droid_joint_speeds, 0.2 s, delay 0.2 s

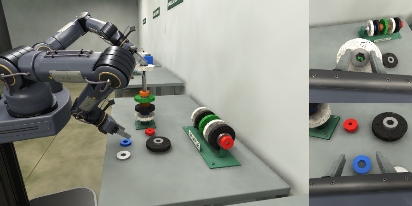R joints 35 77 18 137 -3 -79 128, 394 -153 58, 75 9 -66, 12 -99 0, 70. L joints 24 49 69 111 75 -50 65, 540 8 346, 67 -34 -66, -45 -89 0, 42. Torso joints 566. Base. Camera 247 -937 467, 33 89 -32, 94 -35 0

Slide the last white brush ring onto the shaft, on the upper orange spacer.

[0.00, 0.02, -0.01, -0.01, -0.02, -0.01, 0.00, 0.37, 0.01, 0.27, -0.19, 0.10, -0.49, 0.00, 0.29, 0.71, 0.002, 0.000, 0.000, 0.00]
